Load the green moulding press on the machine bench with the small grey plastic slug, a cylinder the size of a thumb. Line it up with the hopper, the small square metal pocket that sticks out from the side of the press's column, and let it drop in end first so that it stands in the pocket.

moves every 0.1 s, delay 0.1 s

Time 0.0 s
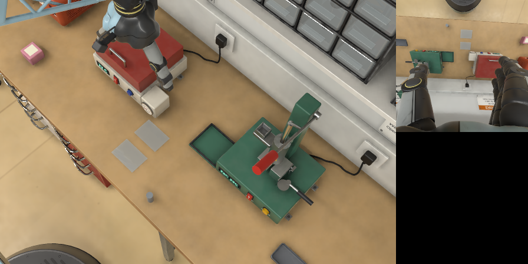C565 R470723400500600500428500570152t500408676i530590678m500590678r470590678e403604320

hold
Ri500503499r500503499
Ri500513494r500513494
Ri500520490r500520490
Ri500528482r500528482
Ri500522485r500522485
Ri500515489r500515489
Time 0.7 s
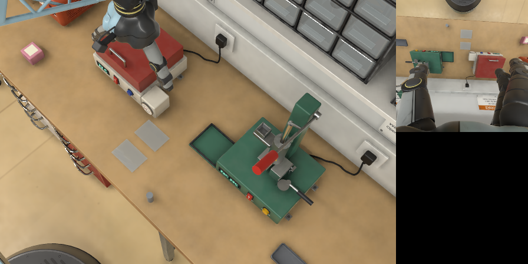C565 R470723400500600500428500570152t500408676i530609669m500590678r470609669e403604320

Ri500507494r500507494
hold
hold
R500505498500501500500t500504500m500497500
R500513494501503499500t500507500m500493500
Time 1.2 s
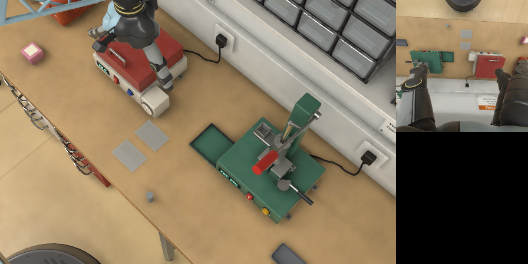C565 R470723400500600500429500570152t500407676i530621661m500590678r470621661e403604320

R500523489501505497500t500510500m500490500
R499531485501507496500t500511500m500490500
R498537484502508496500t500510499m500490499
R499541483502508496500t500508499m500489499
R499542481502509496500t500506499m500489499
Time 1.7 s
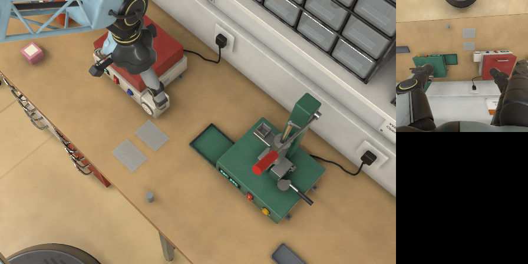C565 R470739394506600502437502578129t500422676i530620661m500575678r470620661e403604320

R499542481502509496500t500506500m500490500
R499542482502509495500t500507500m500490500
R499542483502508495500t500508500m500489500
R499542482502508496500t500508500m500488500
R498542481502509496500t500509500m500488500
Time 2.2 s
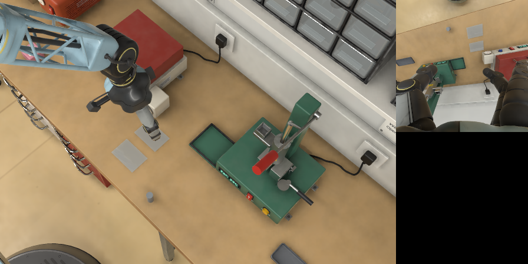C565 R469762384514599504451504587104t500431676i530620661m500558678r470620661e406607325

R499542481502509495500t500509500m500488500
R498542482502509495500t500509500m500488500
R498542482502509495500t500509500m500488500
R499542481502509495500t500509500m500488500
R499542481502508496500t500509500m500490500
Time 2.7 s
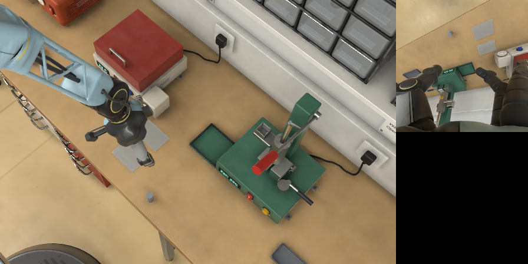C565 R469785374522597504468503595075t500443676i530620661m500541678r470620661e410614339

R499542482501508496500t500509500m500495500
R499542481501509495500t500511500m500497500
R499542482502509495500t500512500
R499542481502509495500t500512500
R500542481502509495500t500503499m500495499e505543542
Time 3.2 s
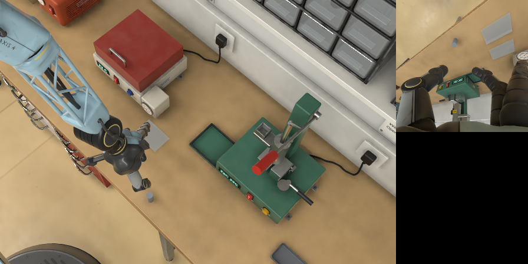C565 R468808364530595503484502599053t500457676i530620661m500533678r470620661e413629361

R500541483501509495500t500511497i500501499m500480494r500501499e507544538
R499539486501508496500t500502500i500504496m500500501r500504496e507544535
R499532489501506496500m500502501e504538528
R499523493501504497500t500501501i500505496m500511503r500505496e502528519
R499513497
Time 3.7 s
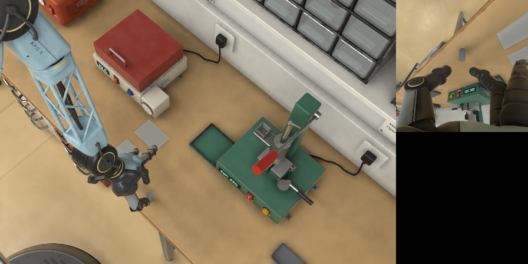C565 R468828357537593500499500600042t500463676i530619662m500528677r470619662e417652380

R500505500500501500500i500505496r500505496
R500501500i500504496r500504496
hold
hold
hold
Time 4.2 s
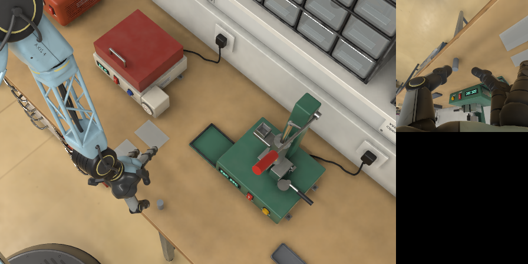C565 R468830356537593500501500600044t500465676i530624657m500532678r470624657e418656382

hold
hold
R508500495
R516500490
R525499485
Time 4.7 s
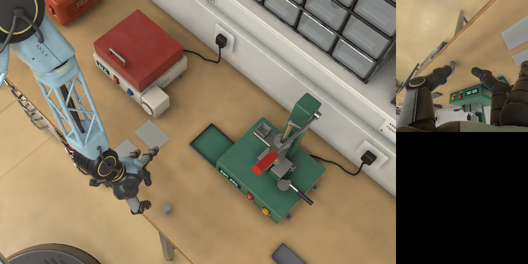C565 R470830355537593500500500600044t500465676i530625657m500532678r470625657e419656382

R528498483500500499500
R524499485
R516500489
R508501495
R503500499
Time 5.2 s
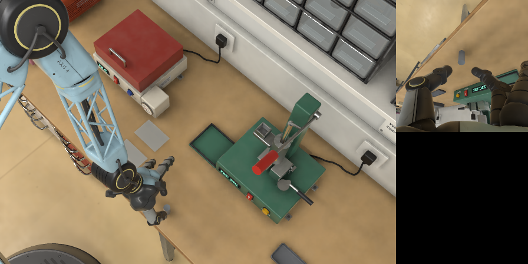C565 R481830347538593499500500600044t500465676i530625657m500532678r470625657e430656375

hold
hold
R501505499t500501500m500499500
R502510499501499500500t500505500m500495500
R503514500
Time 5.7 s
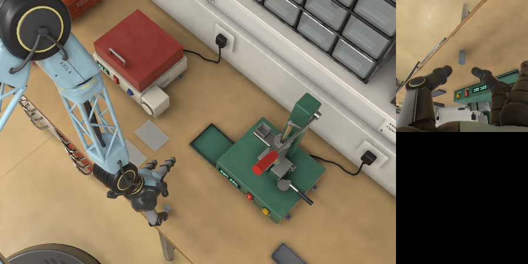C565 R482831347538593500500500600043t500465676i530625657m500532678r470625657e431657375

R503516500t500501500m500499500
R502516500t500504499i500496503m500494498r500496503
R501514500t500502500i500500501m500498500r500500501
R500511500t500504500m500496500
R500508500t500504500m500498501
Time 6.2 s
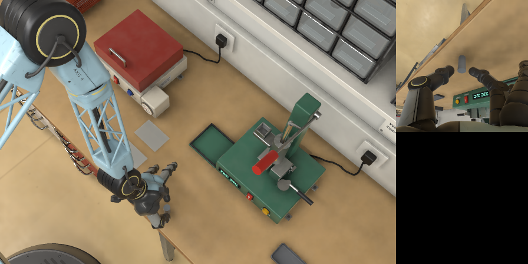C565 R483839347538593500500500600032t500470675i530623658m500526677r470623658e435665377

R499504500500500501500m500496501
Rt500504500m500496500
R500500500500500500500t500504500m500495500
Rm500495500
Rt500504500m500495500
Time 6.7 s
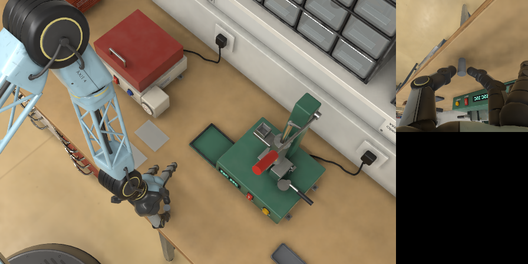C565 R483841347537593500500500600022t500476675i530625657m500521678r470624657e436667377

Rt500504501m500495500
Rt500499500m500499499
Rt500502499i500498502m500495498r500498502
R500499500t500504498i500493506m500491496r500493506
R502492501i500493506r500493506
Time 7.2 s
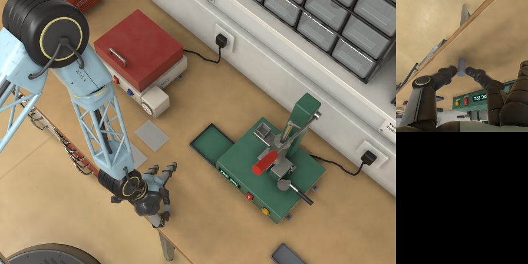C565 R483841347537593500500500600018t500477676i530624658m500518678r470624658e436667378

R504484502500501500500t500505498i500492506r500492506
R510475506i500492506m500493498r500492506
R517468511i500492506r500492506
R524464516i500492505r500492505
R530462519i500492505r500492505
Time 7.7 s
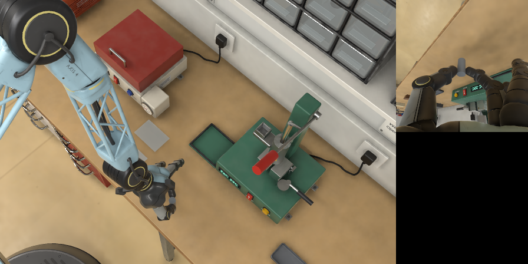C565 R488829351538593500500500600016t500478675i530612667m500517678r470612667e433657373

R533462522i500492505r500492505
R534463523i500492505r500492505
R534464523i500492504r500492504
R535465523
R536465523
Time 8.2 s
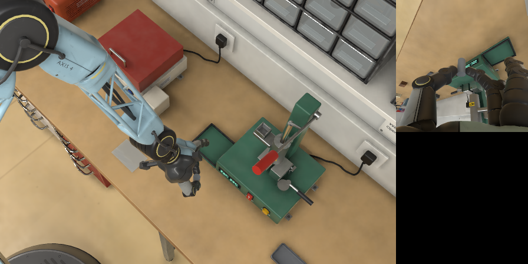C565 R504811361537593500500500600016t500478675i530601674m500517678r470601674e431641360

R535466524i500496502r500496502
R536466524
R536466524
R536466524
R536468524
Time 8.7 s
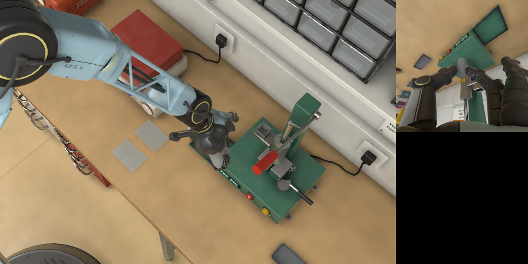C565 R526790374537593500501500600016t500478675i530595677m500517678r470595677e434634350

R537471525
R537474526
R534483524
R529491522e511515508
R522499516e509515509
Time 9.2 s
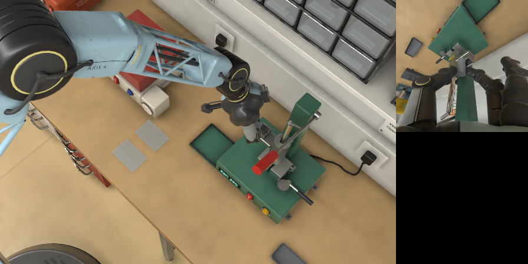C565 R545777387537593500501500600016t500478675i530594677m500517678r470594677e441637346

R514502511e507511506
R506502504e504506503
R502500501e501501501
hold
hold
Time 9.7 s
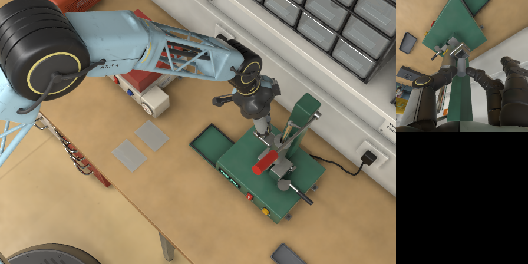C565 R551778391537593500501500600016t500478675i530594677m500517678r470594677e444642349

hold
R500502500
R500504500
R500505500
R500505500
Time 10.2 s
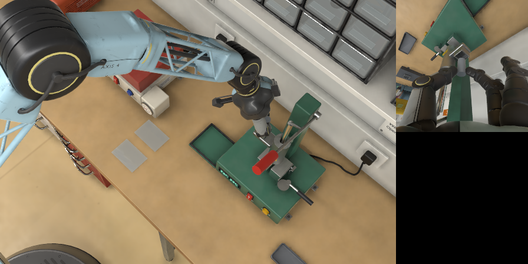C565 R551779391537593500501500600016t500478675i530594677m500517678r470594677e444643349

R500505500
R500506500
R501506500
R500505500
R500505500
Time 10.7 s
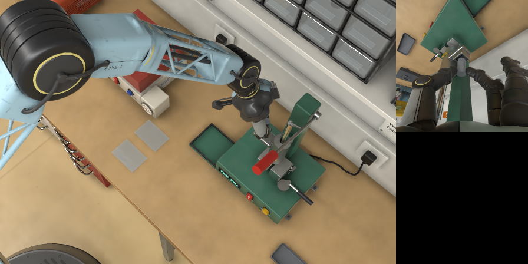C565 R551782391537593500501500600016t500478675i530594677m500517678r470594677e445644350

R500505500
R500505500
R500505500
R499505500
R500505500
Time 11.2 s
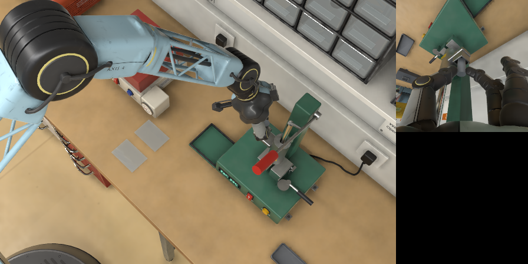C565 R551785391537593500501500600016t500478675i530594677m500517678r470594677e446646351

R500505499
R500505499
R500503500
hold
hold
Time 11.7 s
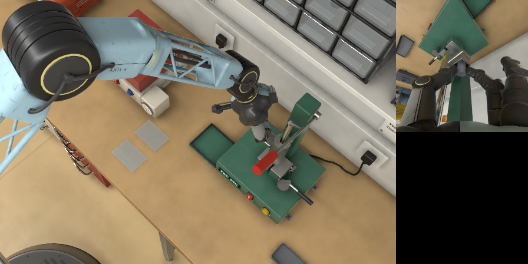C565 R551787391537593500501500600016t500478675i530594677m500517678r470594677e447647351

hold
Rt500502499m500496499
R500499500t500501500m500499500
Rt500499500m500501500
hold
Rt500499500m500501500
R499499500t500498500m500501500
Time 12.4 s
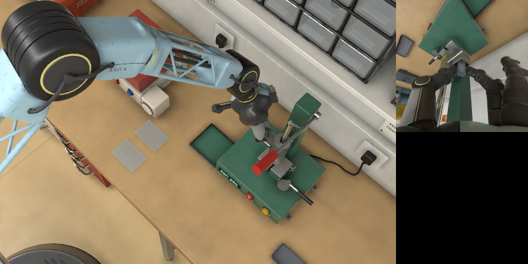C565 R551787391537593500501500600019t500477675i530594677m500519678r470594677e447647351

R495494499t500494500i500502499m500505500r500502499
R489488499t500498500i500510495m500503500r500510495
R481482500t500496500i500517491m500506500r500517491
R473479500t500494500i500517490m500507500r500517490
R464479500t500490501i500516489m500510500r500516489
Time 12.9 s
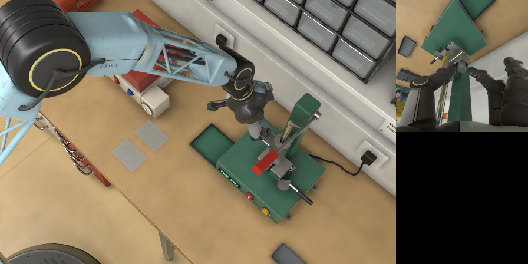C565 R547783391538593500501499600027t500473675i530603673m500523678r470603673e442642351

R459480499t500489500i500513490m500510500r500513490
R462483499t500493500i500511491r500511491
R469487499t500497500i500507494m500504500r500507494
R478491499
R485494499
